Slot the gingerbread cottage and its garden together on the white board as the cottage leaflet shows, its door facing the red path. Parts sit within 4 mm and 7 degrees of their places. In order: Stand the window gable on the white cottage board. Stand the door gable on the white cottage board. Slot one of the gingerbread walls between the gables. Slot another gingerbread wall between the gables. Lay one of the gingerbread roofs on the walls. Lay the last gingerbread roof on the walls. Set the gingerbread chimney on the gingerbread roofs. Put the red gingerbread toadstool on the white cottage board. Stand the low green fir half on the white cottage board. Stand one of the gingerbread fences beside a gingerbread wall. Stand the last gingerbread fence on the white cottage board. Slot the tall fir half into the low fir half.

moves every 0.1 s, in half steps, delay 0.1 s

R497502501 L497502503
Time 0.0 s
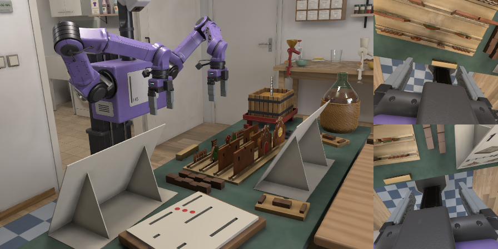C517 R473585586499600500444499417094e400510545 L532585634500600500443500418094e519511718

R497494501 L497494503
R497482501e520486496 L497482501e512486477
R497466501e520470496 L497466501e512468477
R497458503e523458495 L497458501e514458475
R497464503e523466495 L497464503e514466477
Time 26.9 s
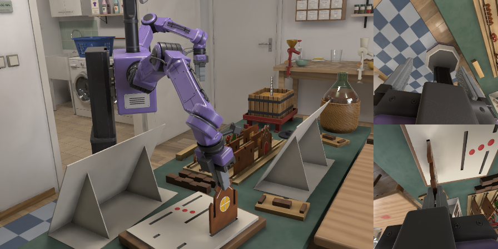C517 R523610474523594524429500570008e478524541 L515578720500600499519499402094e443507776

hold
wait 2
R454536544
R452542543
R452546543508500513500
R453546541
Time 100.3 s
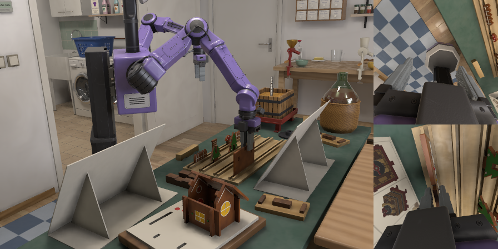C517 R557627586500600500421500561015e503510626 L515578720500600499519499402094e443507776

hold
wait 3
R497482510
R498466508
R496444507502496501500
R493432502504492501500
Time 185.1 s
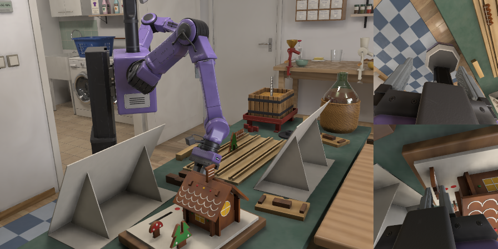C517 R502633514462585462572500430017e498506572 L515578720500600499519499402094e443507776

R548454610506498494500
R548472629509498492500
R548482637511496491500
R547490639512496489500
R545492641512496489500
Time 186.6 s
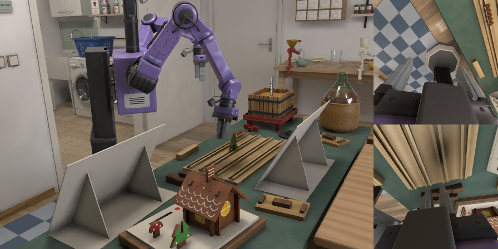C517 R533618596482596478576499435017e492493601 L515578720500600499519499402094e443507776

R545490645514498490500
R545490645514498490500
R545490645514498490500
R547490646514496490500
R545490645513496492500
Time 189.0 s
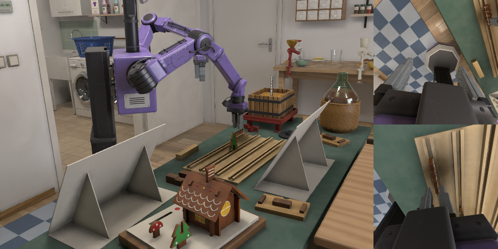C517 R559632673500600500579500439017e506522635 L515578720500600499519499402094e443507776

hold
hold
hold
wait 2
R499500504500500500503
R499500504500500500503
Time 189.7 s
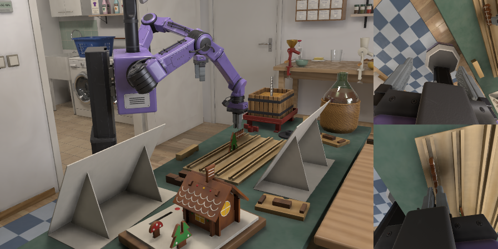C517 R559632673500600500579500439008e506521636 L515578720500600499519499402094e443507776

R497500503500500500496
R496500505
hold
hold
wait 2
R499500504500500500513
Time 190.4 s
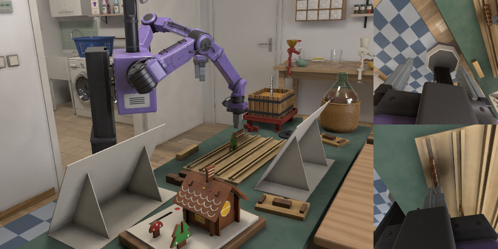C517 R559632673500600499579500439004e506522636 L515578720500600499519499402094e443507776

hold
hold
R497498503
hold
hold
hold
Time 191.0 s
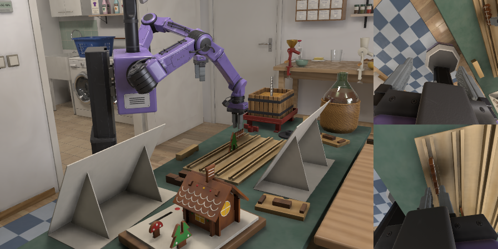C517 R559632673500600499579500439017e506522636 L515578720500600499519499402094e443507776

R496514505
R496528505
R496538505
R497540503
R497538503
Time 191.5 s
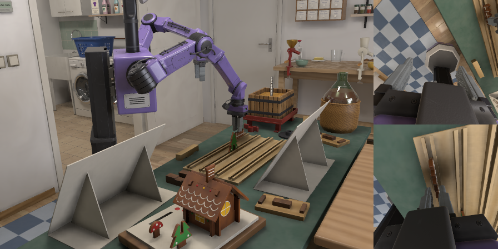C517 R559637673499600499579500439017e507524636 L515578720500600499519499402094e443507776

R497532503
R497520503
hold
hold
hold
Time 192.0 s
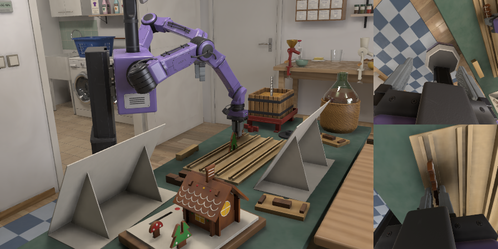C517 R559642673500600499579500439017e509528637 L515578720500600499519499402094e443507776

hold
R498500506501500498491
hold
hold
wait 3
R497484503
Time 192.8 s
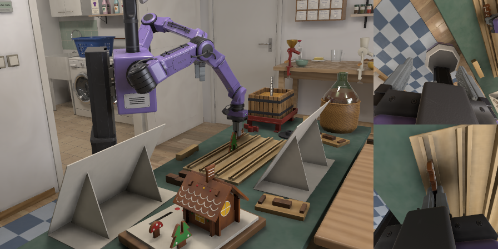C517 R559642673500600500579499439008e508528638 L515578720500600499519499402094e443507776

R497466503
R496448505
R495436503
R494416498
R493396489
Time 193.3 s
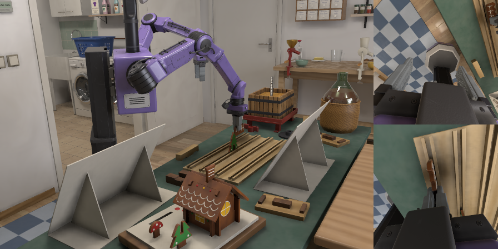C517 R559633672501600500579499439008e507523636 L515578720500600499519499402094e443507776

R488390467
R481396443e495432404
R473420415501502503500e497438392
R468444397e497448386
R466470386e498460388
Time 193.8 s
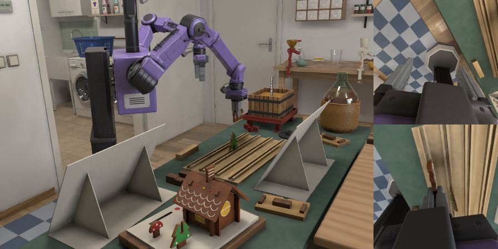C517 R556613661501600500579500438008e500506626 L515578720500600499519499402094e443507776

R464486379499502502500e498470388
R460496378e500478391
R459500375e498486390
R456500376497502501500e496490389
R456502376e494496389
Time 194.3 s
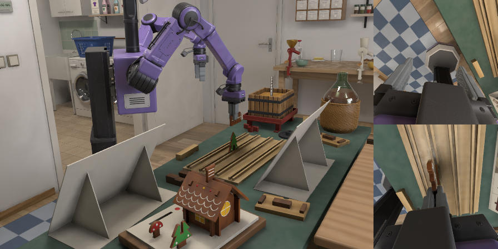C517 R549610633500600500578500437008e493495609 L515578720500600499519499402094e443507776

R453502378e490500389
R453502378500502500500e486504393
R451502379e482508393
R448500380500502500500e480512395
R447502384497502501500e478516398
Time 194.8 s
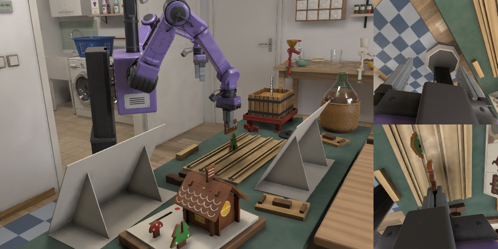C517 R540610606500600501577500436008e485489592 L515578720500600499519499402094e443507776

R447502386e477520402
R449502393497502501500e477522408
R449502397e482520425
R449500399499502502500e495510465
R447500399e510504495
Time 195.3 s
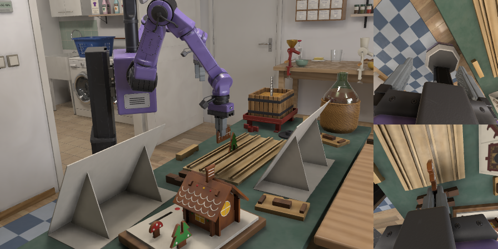C517 R529610581500600501576500435008e473488578 L515578720500600499519499402094e443507776

R446498394498502499500e520504504
R447492390e519510494
R442490387497502497500e522516478
R441490384e524520464
R441490384499502496500e526524452
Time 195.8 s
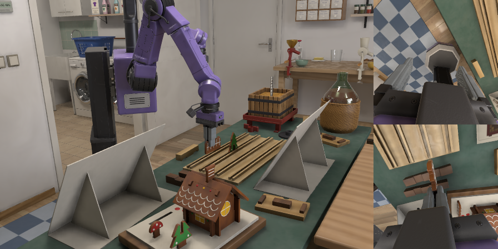C517 R516612557498600500575502434008e469485583 L515578720500600499519499402094e443507776

R439490383499502496500e527528442
R435492384499502497500e528534433
R432492385e527536429
R430494387497502497500e528540425
R428494386e528544421
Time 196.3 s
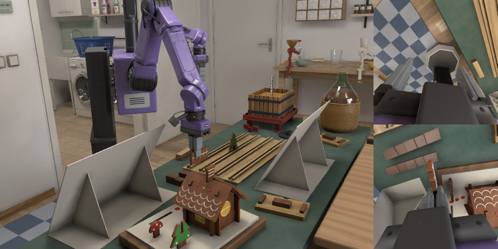C517 R503611532499600501574502433008e468486578 L515578720500600499519499402094e443507776

R425494387499502497500e529548417
R425494387498502499500e528554414
R424496389e530560413
R424500389498502499500e537566411
R425508394498502499500e548576410
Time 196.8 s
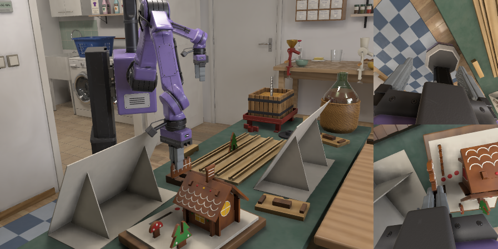C517 R487611507500600501573501431008e467490568 L515578720500600499519499402094e443507776

R426520398e559590410
R434542413e565604410
R445562430e564614412
R459580451e563618417
R469586471e555616427
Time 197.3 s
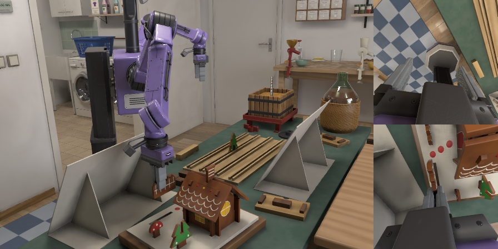C517 R476617489500600501572500431008e473502555 L515578720500600499519499402094e442507776

R481578488e540602441
R488562498
R493536502
hold
hold
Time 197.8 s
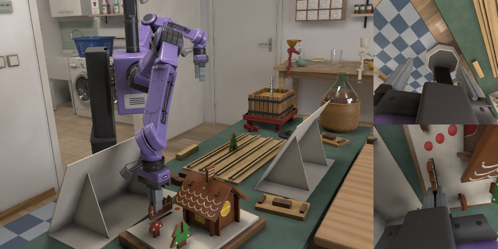C517 R473633485500600500572501430008e478514547 L515578720500600499519499402094e442507776

hold
R496500505500500500500
hold
R497502503
R497508501
R497510501
hold
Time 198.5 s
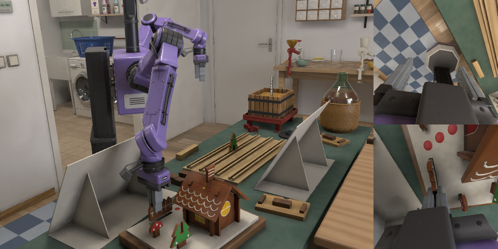C517 R473634484499600500571501430008e478514547 L515578720500600499519499402094e443507776

hold
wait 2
R496504505
R497510503
R497516503
R499516504
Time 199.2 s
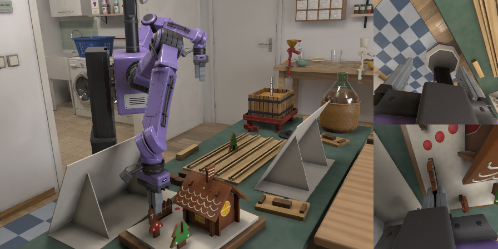C517 R472635484499600500571501430008e478515546 L515578720500600499519499402094e442507776

R498514506
R496512505
R496508505
hold
hold
